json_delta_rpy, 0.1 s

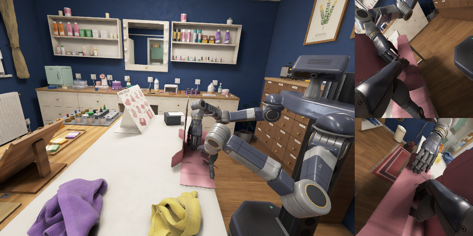R 549 -28 817, 2 0 -100, 13 99 1, 27, tips 12 28 123, 20 69 124, 4 71 125, -12 73 122, -27 75 109. L 514 164 819, 4 -3 -100, 4 100 -3, 96, tips 15 37 106, 21 -129 107, 8 -135 106, -7 -137 99, -31 -125 83. Base. Camera 667 797 1251, 0 -95 -32, -100 -1 5

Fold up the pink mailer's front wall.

{"right": {"position": {"x": -0.3, "y": 0.1, "z": 0.2}, "grip": 0.36}, "left": {"position": {"x": 1.6, "y": 0.5, "z": -3.0}, "middle": {"middle_x": -2.5, "middle_y": 2.1, "middle_z": 1.0}, "ring": {"ring_x": 0.2, "ring_y": 2.4, "ring_z": 0.3}}}
